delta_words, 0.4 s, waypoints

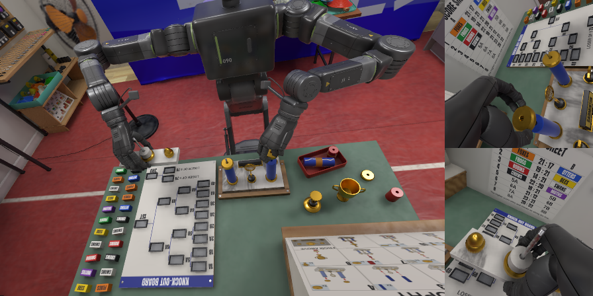R -347 526 383, 30 95 0, 0 0 -100, 50, tips 15 14 124, 21 79 126, 4 79 126, -12 79 122, -29 78 110. L 54 567 381, 0 100 0, 71 0 71, 35, tips 15 -20 124, 24 -70 125, 7 -70 125, -11 -42 56, -22 -42 51. Base. Camera 1641, -15 80 59, 98 18 0

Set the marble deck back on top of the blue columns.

R up 2 close 15t501543486i500478496m501488498r500494499l501498500 L down 33 tipaway 0 close 14t502471492i498513497m500514495r500500500l501501500
